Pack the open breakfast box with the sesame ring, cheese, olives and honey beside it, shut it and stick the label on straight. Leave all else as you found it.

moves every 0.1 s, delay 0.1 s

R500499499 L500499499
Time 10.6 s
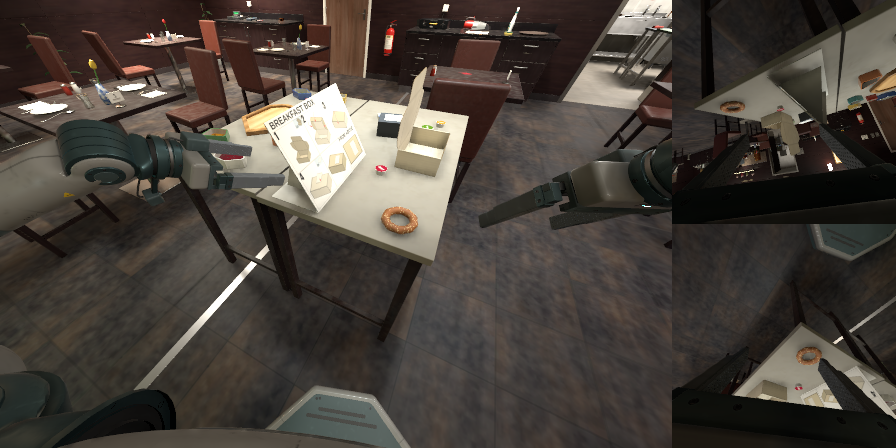C546 R582573322493587549400494497128e658549262 L456569365562545564432490573128e342564285

R500498499 L500498499
R500495499e500496501 L500495499e501496501
R500490499e500491501 L500490499e502491502
R500484499e500485500 L500484499e500485501
R500479499e500481501 L500478498e501482502
R500473499e499477502 L500473499e501478502
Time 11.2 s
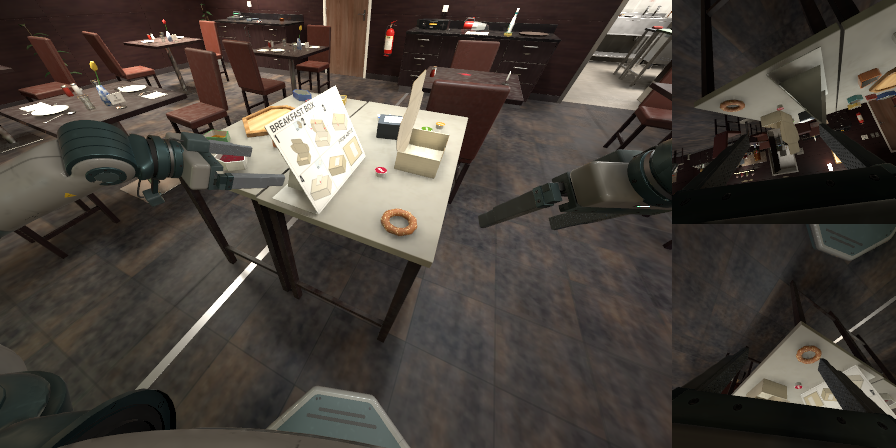C546 R582573322493587549400494497128e658549262 L456569365562545564432490573128e342564285

R500468499e499472503 L500468499e501474502
R500467499e499470502 L500467499e501471502
R500468499e500470501 L500467499e501470502
R500468499e500470501 L500468499e501471502
R500470499e500472501 L500470499e501472501
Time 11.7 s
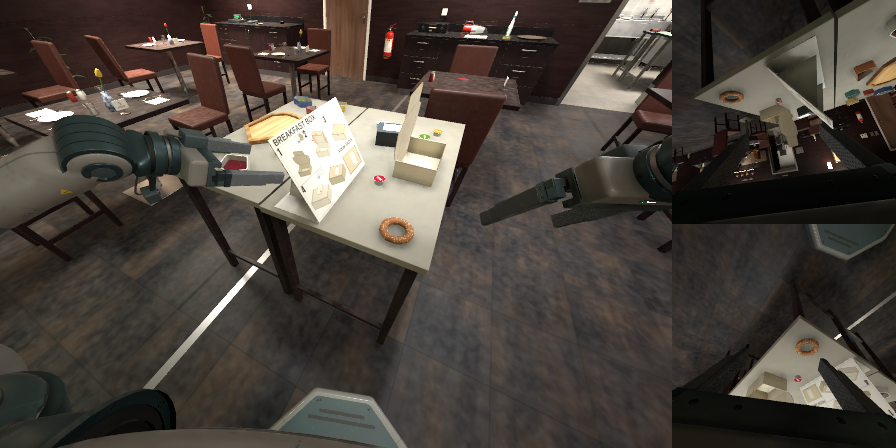C546 R582572322493587549400494497128e658548262 L456567365562545564432490573128e342564286

R500470499e500472501 L500470499e500472501
R500473498e500474501 L500472499e500474501
R500474498e500475500 L500473498e501474501
R500473498e500474501 L500473498e501474501
R500471499e500472501 L500471499e501473501
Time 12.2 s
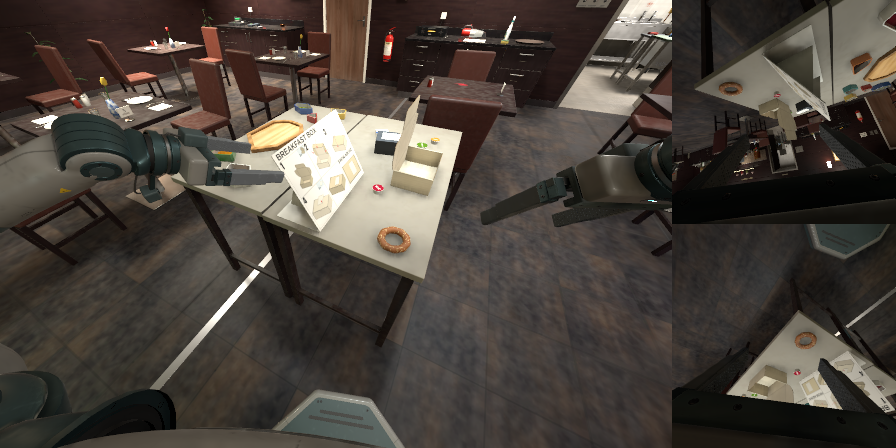C546 R582572322493587549400494497128e658548262 L456567365562545564432490573128e342564286

R500469499e500471501 L500470499e501472501
R500469499e500471501 L500469499e501471501
R500469499e500471501 L500469499e501471501
R500470499e500471500 L500469499e501471501
R500470499e500471500 L500470499e501471501
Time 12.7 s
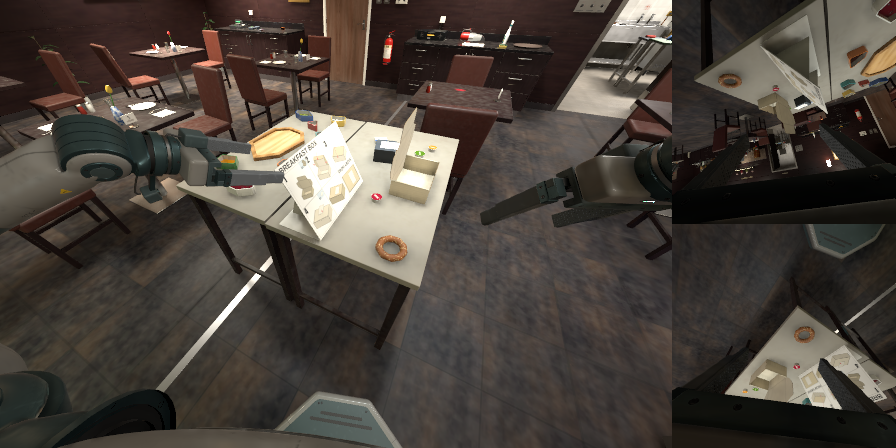C546 R582572322493587549400494497128e658548262 L456567365562545564432490573128e342564286

R500469499e500470500 L500469498e501471501
R500468499e500470501 L500468498e501470501
R500468499e500470501 L500468498e501470502
R500472498e500473501 L500472499e501473501
R500472498e500473501 L500472499e501473501
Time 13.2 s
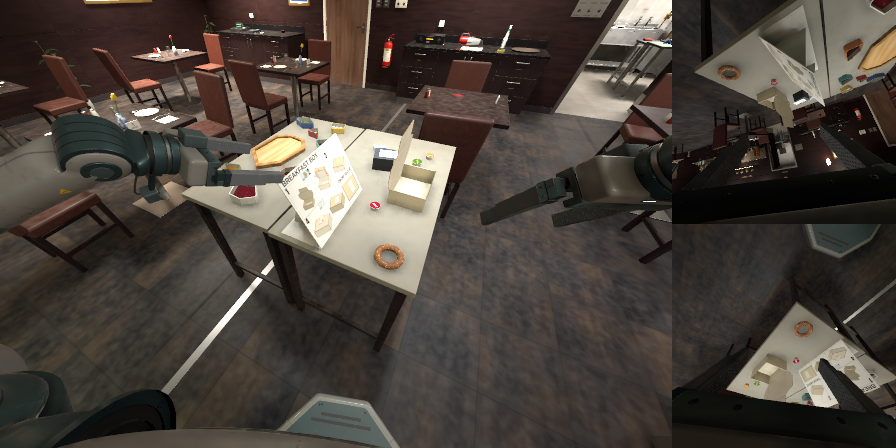C546 R582572322493587549400494497128e658548262 L456567364562545564432490573128e342564286

R500471498e500473501 L500471499e501473501
R500470499e500471500 L500470499e501471501
R500472499e500472500 L500471498e501472501
R500475499e500473499 L500474499e500472500
R500479499e501477499 L500479499e500476499
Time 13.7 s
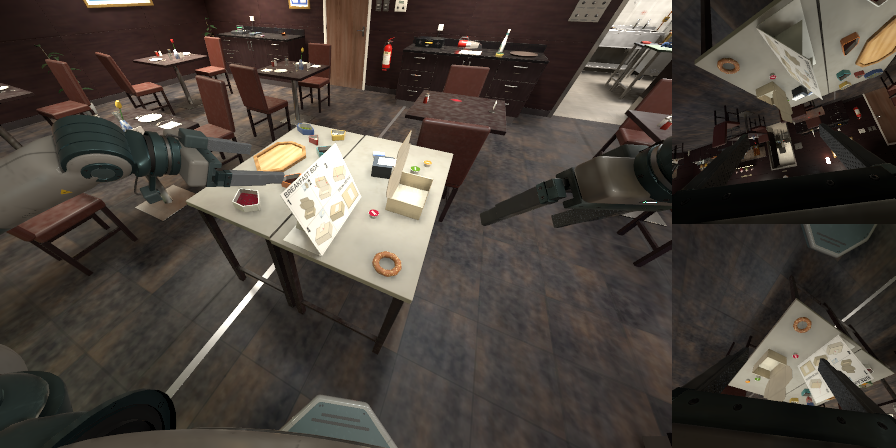C546 R582572322493587548400494497128e658548262 L456567365562545564432490573128e342564286

R500484499e500483499 L500484499e499482499
R500490499 L500490498
hold
hold
hold
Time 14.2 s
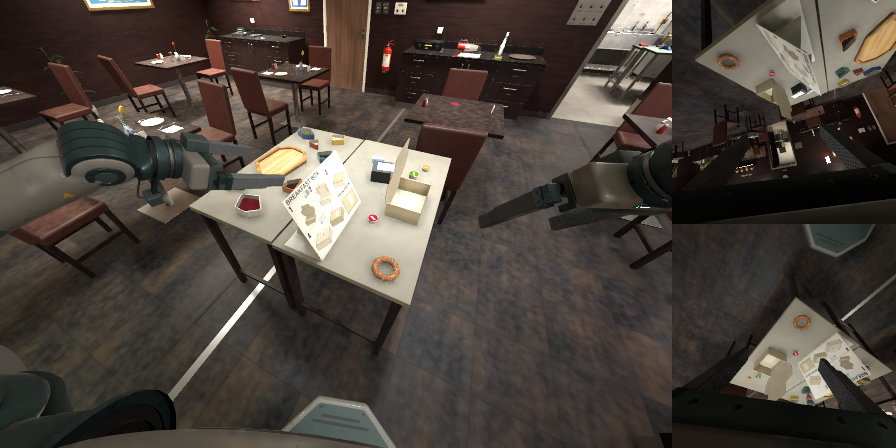C546 R582574322493587548400494497128e659549261 L456569365562545564432490573128e342564285

hold
R500498498
B500498501
B501495503
B503491505
B504487507
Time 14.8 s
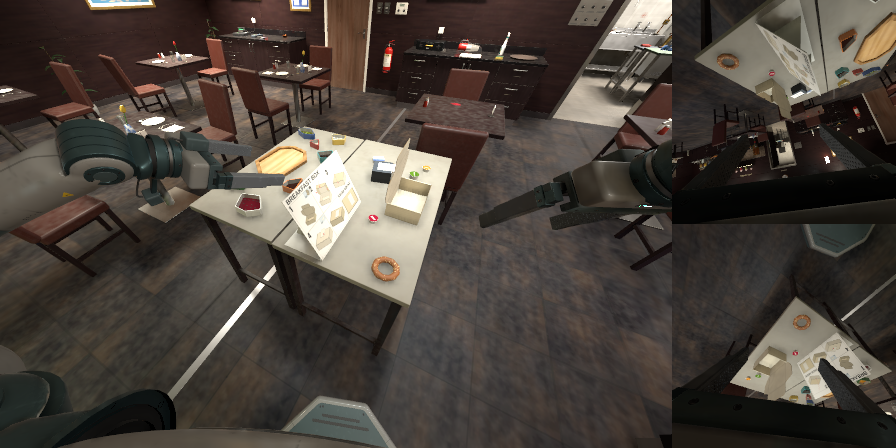C546 R582573322493587549400494497128e659548261 L456568364562545564432490573128e342564286

B504483508
B505480510
B506477512
B507473515
B508470517
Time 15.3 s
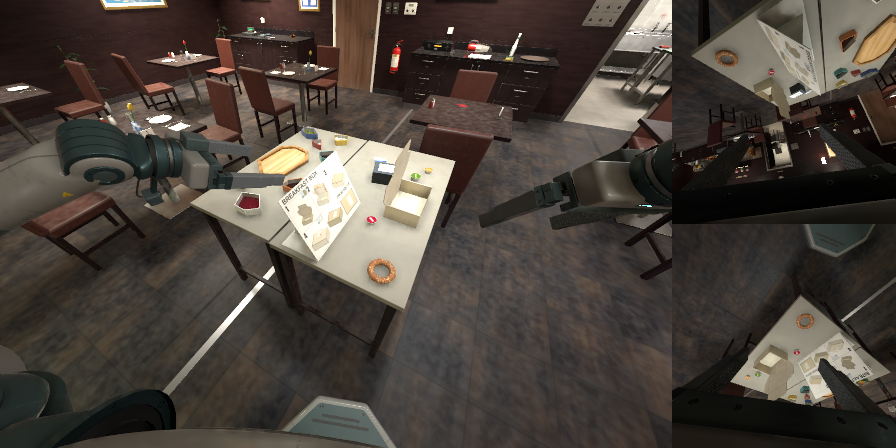C546 R582573322493587549400494497128e658548260 L456568364562545564432490573128e341564286

B509466518
B509463519
B510460521
B512457523
B513454525
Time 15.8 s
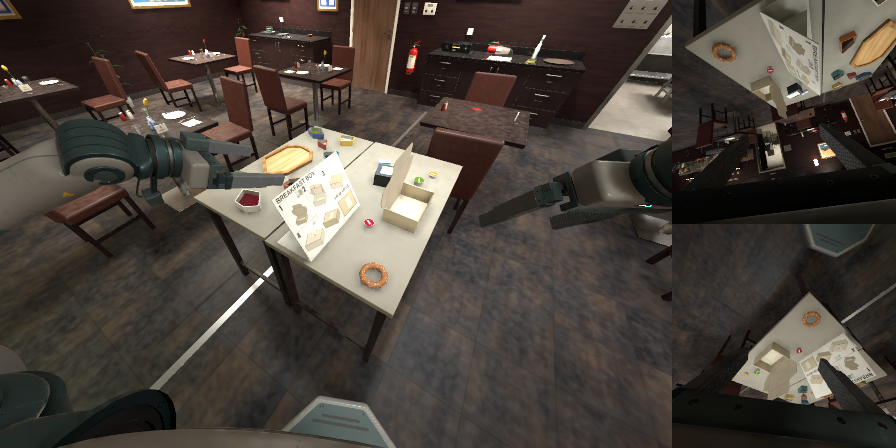C546 R582573322493587549400494497128e657548260 L456568365562545564432490573128e340564286

B513451526
B514449527
B515446529
B515443531
B516441532
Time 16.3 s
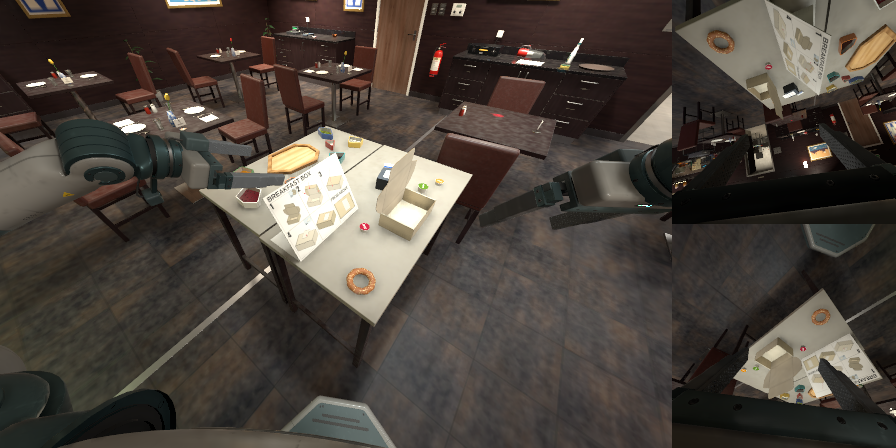C546 R582573322493587549400494497128e656548259 L456568365562545564432490573128e340564287

B517439532
B517437533
B518435535
L501499499 B519433536
R500499499 B519431537
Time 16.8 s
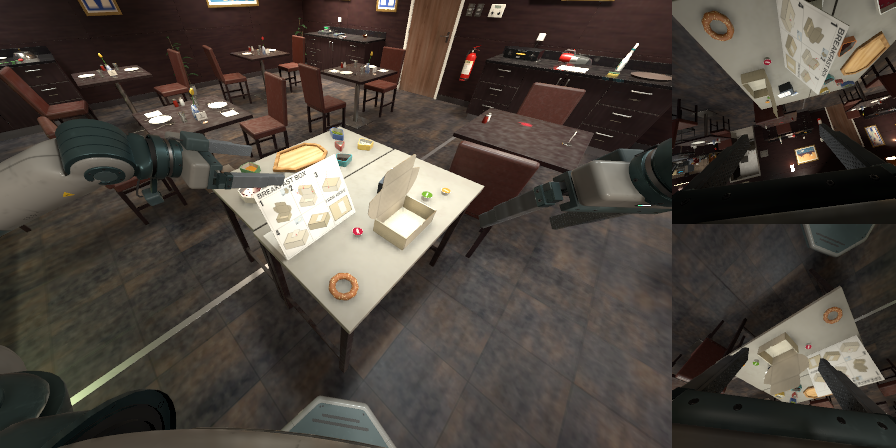C546 R582573322493587549400494497128e656549259 L456568365562545564432490573128e339564287

B519430538
B520429538
B521428539
B521427539
B521426540
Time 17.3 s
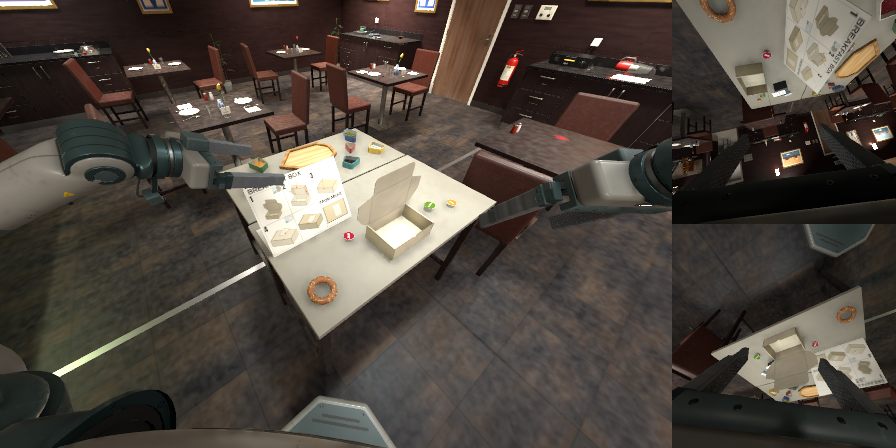C546 R582573322493587549400494497128e655548259 L456568365562545564432490573128e339564288

B521425540
B522425541
B521425540
B521424540
B521424540
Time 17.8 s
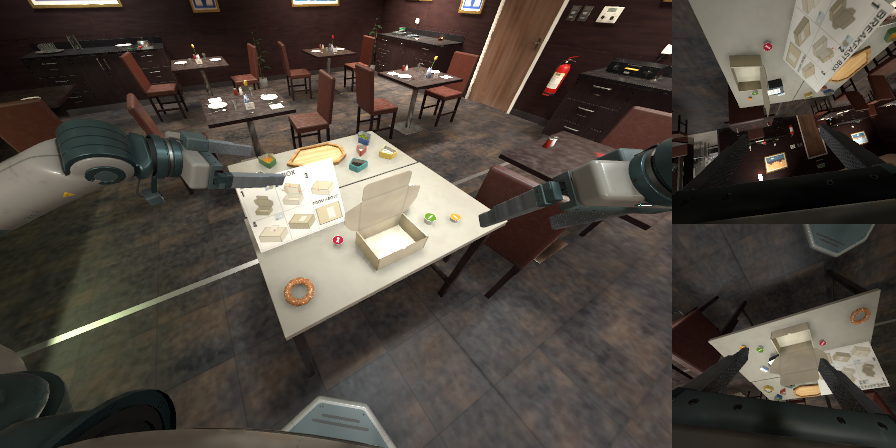C546 R582573322493587548400494497128e655548259 L456568365562545564432490573128e339564287

B522425541
B521426540
B521426540
B521426540
B521427539
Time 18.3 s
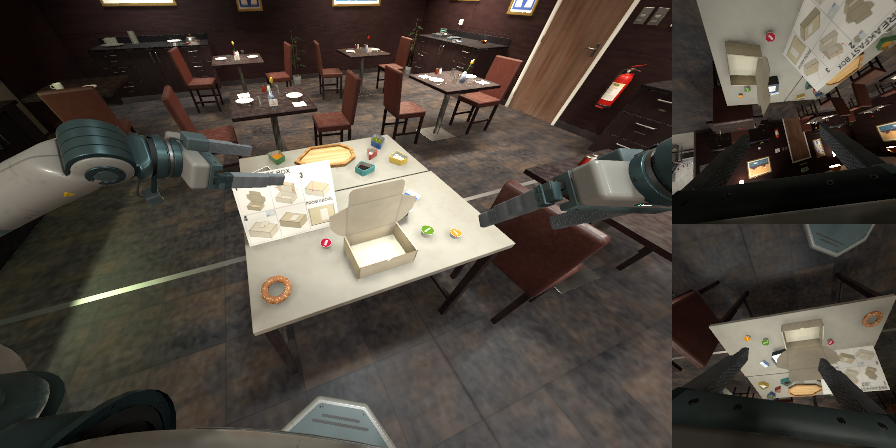C546 R582573322493587549400494497128e655548259 L456568365562545564432490573128e339564287

B520429538
B519430537
B519431537
B519433536
B518435535
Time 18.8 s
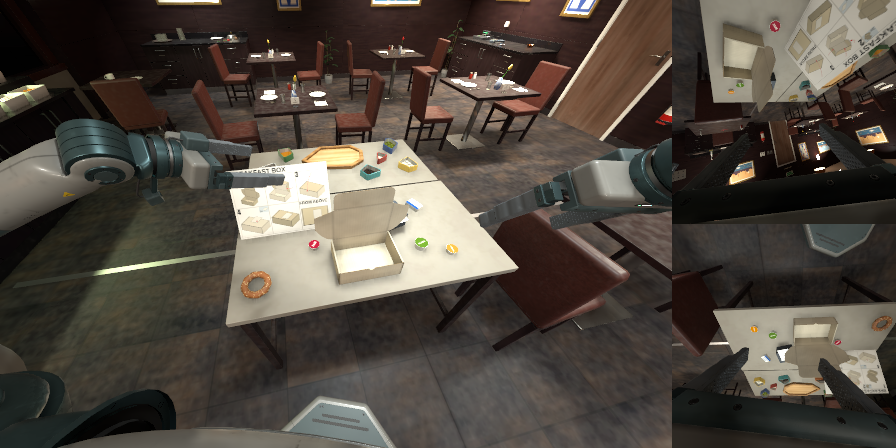C546 R581573322493587549400494497128e655548259 L456568365562545564432490573128e339564287

B518437534
B517439533
B516441532
B515443530
B515446529
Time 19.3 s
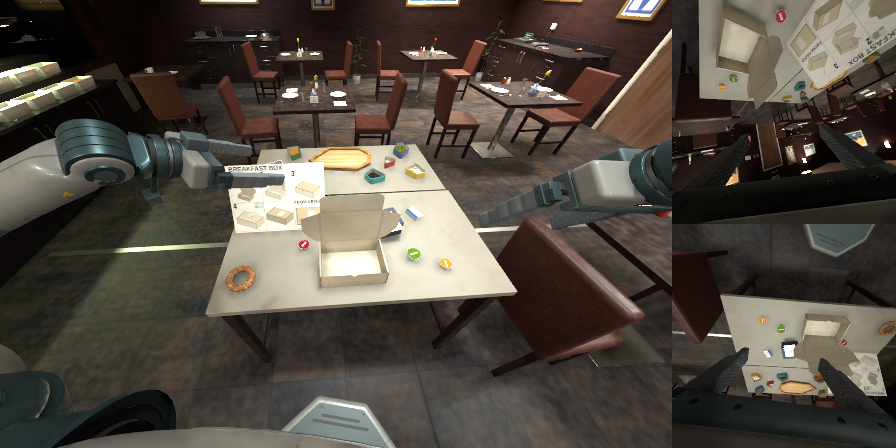C546 R581573322493587548400494497128e656548259 L456568365562545564432490573128e339564287

B514448528
B513451526
B513454524
B512457523
B511460522
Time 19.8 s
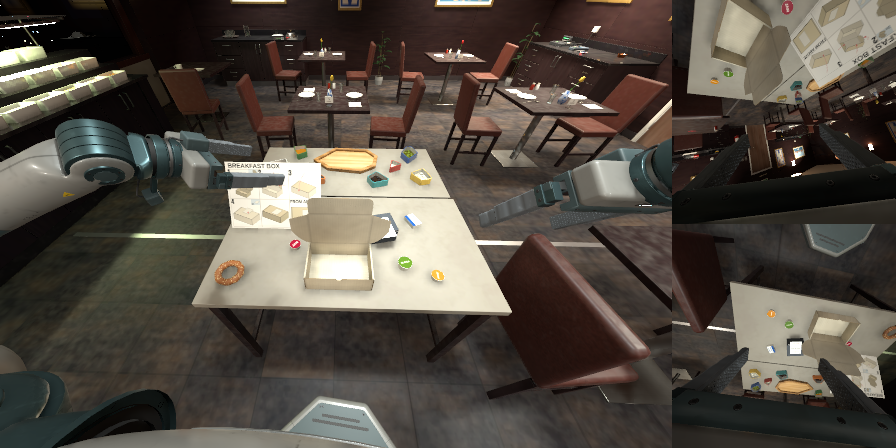C546 R581573322493587549400494497128e656548260 L456568365562545564432490573128e340564286

B509463520
B509466518
B508469516
B507473514
B506477513
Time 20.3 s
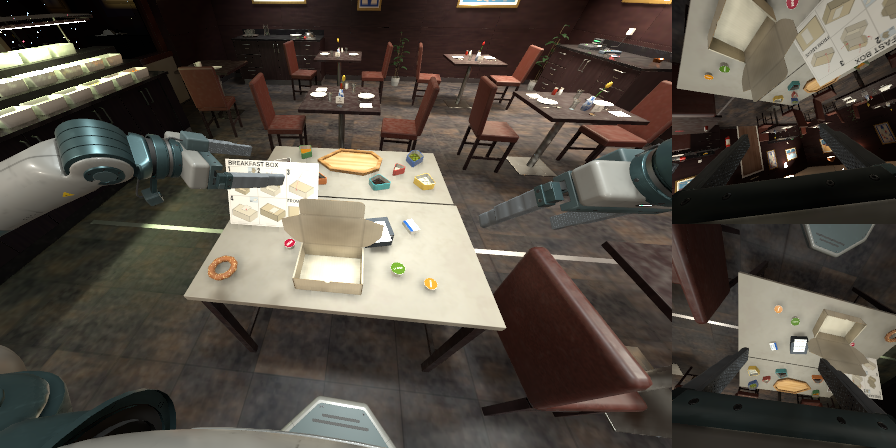C546 R581573322493587549400494497128e657548261 L456568364562545564432490573128e340564286

B505480511
B504483509
B503487507
B502491505
B501494503
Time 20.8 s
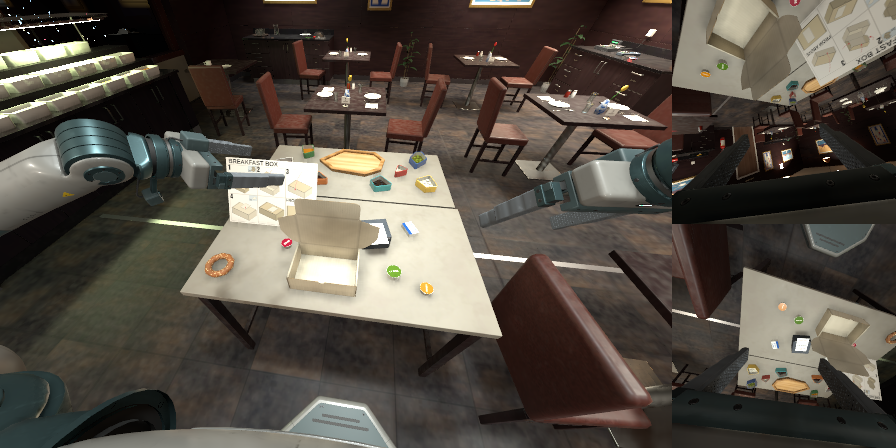C546 R581573322493587548400494497128e658548261 L456568364562545564432490573128e341564285

hold
hold
R498500499500500501500 L499500499500500499495
R497504502499500505500 L498503499497500495500
R495511506499501512494 L497506498493501489489
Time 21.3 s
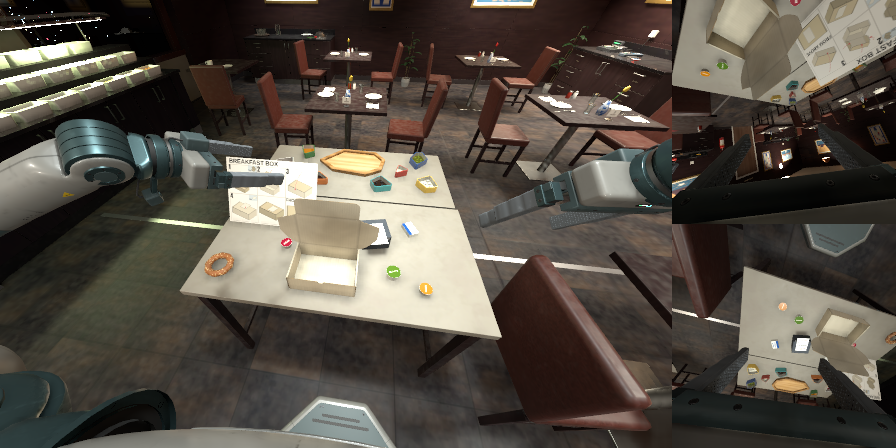C546 R581573322493587548400493497128e659548261 L456569365563545564432491573123e342564285

R491520513498502522500 L495510499487500480500
R488528520498502531494 L494514500482499472487
R487532526499503538500 L492517503479497465500
R489534531501505542493 L490520507477494462488
R492533534503507543500 L488523512476491461500
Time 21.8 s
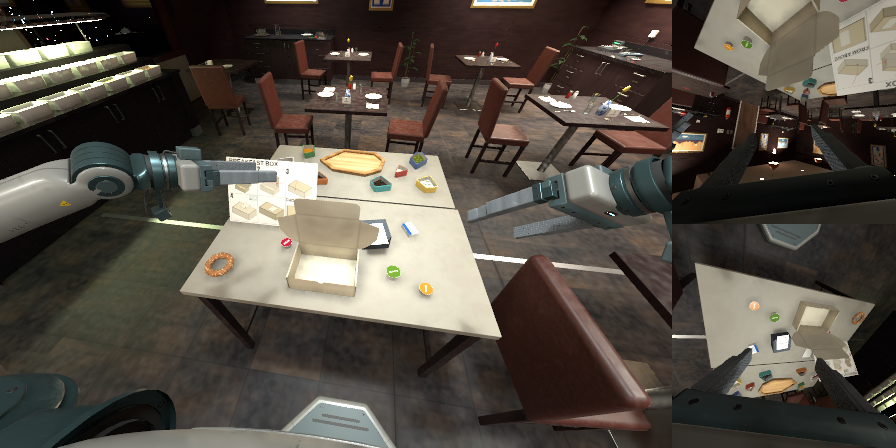C546 R577583330463581546409458500108e662556249 L454574365576534556435530570087e338562276

R495532535505510543492 L487525515476489462488
R497528532505511537500 L487525515478488466500
R499524528505512531500 L487524514481489472500
R499521524504512527500 L487523512484489477500
R500522524503514526493 L486524512484489478490
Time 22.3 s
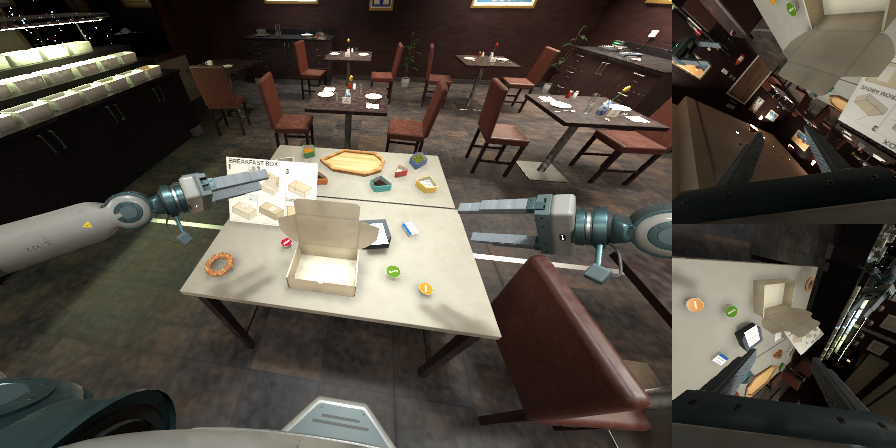C546 R574595343433549556445417507101e664562233 L450584371579514560453576544075e336566270

R500525527502517527500 L484528512483487476500
R502529529500520528493 L481532514481486474490e508546487
R503533530498522528500 L478536514481484474500e509546485
R504536530495523527500 L476538514480483474500e510545484
R503540531493525527500e491526527 L473541513480481473500e511540485
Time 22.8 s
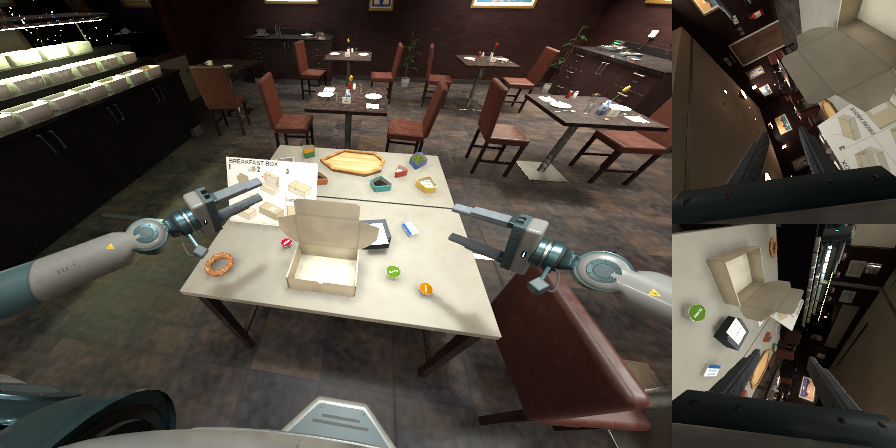C546 R574607355436523573483403516087e662573234 L443597377570504572478596515055e339582266

R503548533489528527500 L469546514478479471500e512538485
R502558533485530527500 L465552515476476470500e513537486
R500565532480531527500 L462556514475474469500e514536487
R495568529477531526500 L459559512475473469500e515533488
R490569525475530526500 L456560510476472469500e515530490
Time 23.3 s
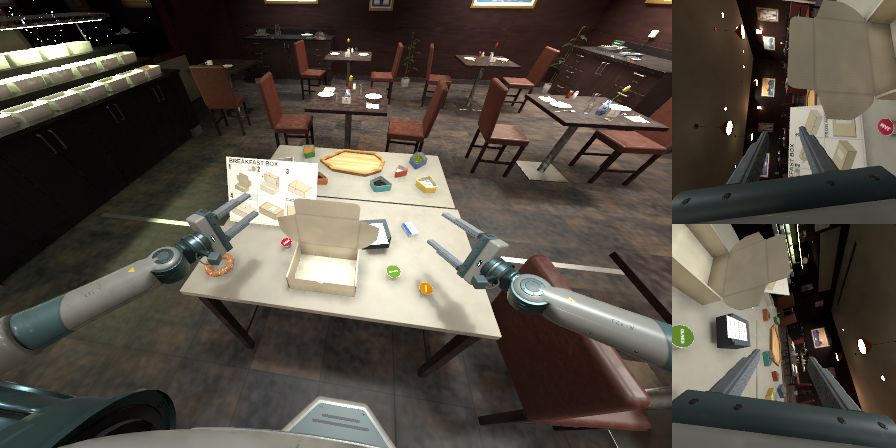C546 R574628369461518590531410531087e657586247 L429617383546506589521596483055e344598259

R484568520473530525500 L455560507476471470500e515528492
R480566515471529524500 L454560504476469470500e515526495
R476561509470528523500 L455560501476469471500
R475555504470528522500 L456559498476468472500
R474548499469528522500 L457558495476468472500
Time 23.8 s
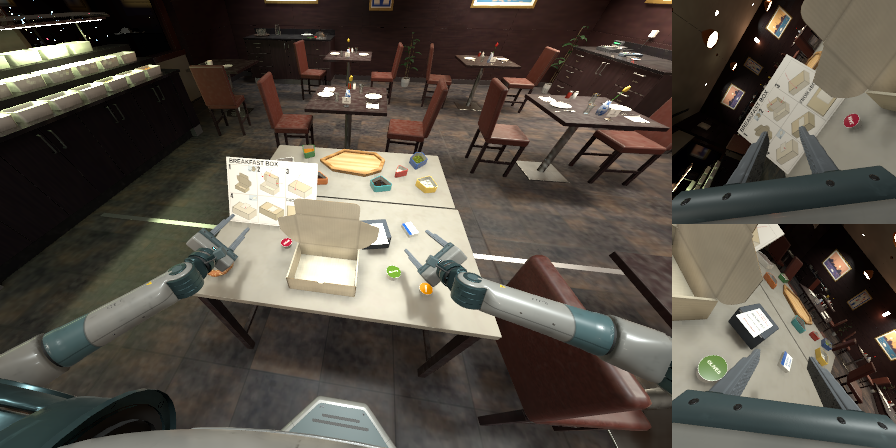C546 R568655376488545589573443538087e643602265 L411642386513525596568568473055e350610255

R474539495469529521500 L460554492475468473500
R474532490469530521500e461514541 L463551489475468473500
R475524485469530519500 L467546487475469473500
R478516481470530518500 L473541484475470473500e507505518
R482508479472529516500 L480532483475472474500
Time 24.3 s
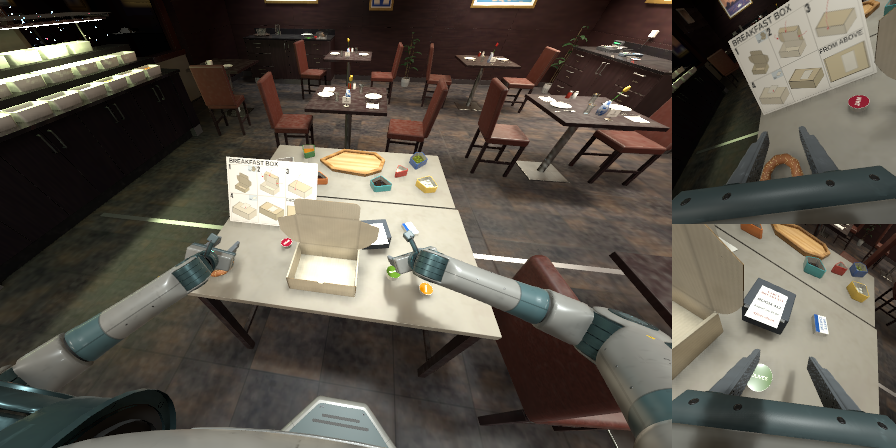C546 R558670374503577564597482518087e627610281 L395664383488557581596528494055e355617257

R486502479475526513500 L486523482476475476500
R490498481480521510500 L492513485481481481500
R494496486485516507500 L497507488486487486500
R497497491
R499498495 L500499496496497497500
